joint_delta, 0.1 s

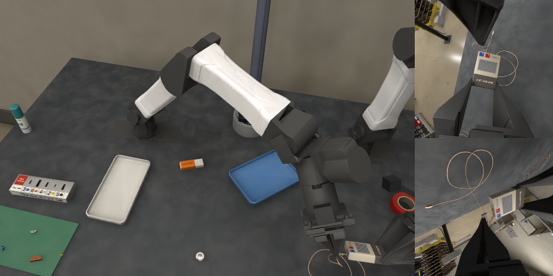R joints 55 39 64 32 110 49, 424 168 120, 67 34 -66, -11 92 37, 1. L joints -16 3 119 36 52 67, 414 258 117, 46 -51 -73, -81 8 -58, 45. Camera 736 -37 757, -66 -8 -75, -12 99 0

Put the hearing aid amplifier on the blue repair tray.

R495500494500478493499 L500500500500500500490
